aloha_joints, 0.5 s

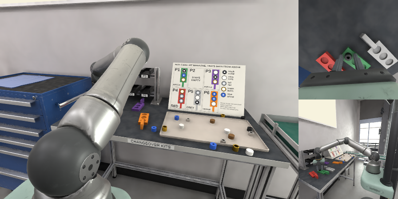R joints 9 61 61 81 -55 70 -78, 591 260 26, 0 0 -100, -69 -73 0, 33. Torso joints 483. Base. Camera -149 -199 385, 91 22 -35, 24 -97 1
[0.152, 1.070, 1.073, 1.408, -0.956, 1.229, -1.365, 0.30, 0.483, 0.000, 0.000, 0.000]

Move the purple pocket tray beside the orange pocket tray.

[0.160, 1.020, 1.087, 1.380, -0.907, 1.277, -1.341, 0.30, 0.483, 0.000, 0.000, 0.000]
